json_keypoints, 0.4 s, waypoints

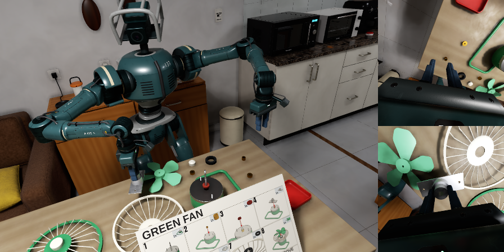R 395 -291 135, 1 0 -100, 84 -54 0, 31. L 549 238 196, 0 0 -100, 1 -100 0, 29. Base. Camera 1121 -482 759, -72 45 -52, 57 81 -9
{"right": {"points": [394.6, -290.9, 254.7, 374.0, -276.8, 134.6, 416.9, -304.4, 134.8]}, "left": {"points": [548.9, 237.4, 315.9, 548.8, 213.3, 195.8, 548.4, 261.8, 195.9]}, "base": [0.0, 0.0, 0.000]}

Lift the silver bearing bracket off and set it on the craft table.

{"right": {"points": [341.3, -348.5, 199.8, 333.6, -342.9, 79.8, 349.2, -355.5, 79.9]}, "left": {"points": [548.9, 237.3, 315.8, 548.9, 213.3, 195.7, 548.5, 261.8, 195.9]}, "base": [-0.1, 0.0, 0.000]}
